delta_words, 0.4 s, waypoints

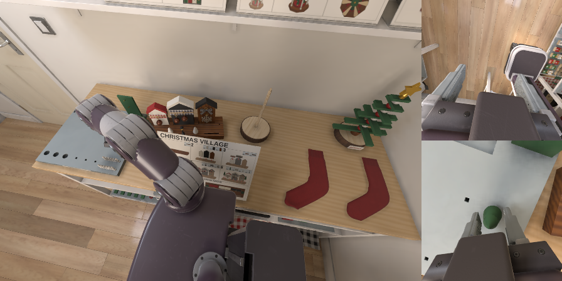R -508 769 514, -13 93 35, 94 1 34, 44. L -431 625 -452, 0 100 0, 17 0 98, 94. Base. Head -80 59. Camera 833, 0 86 52, 100 0 0

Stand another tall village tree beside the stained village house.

R up 4 tipaway 0 close 18 L right 0 B500500500
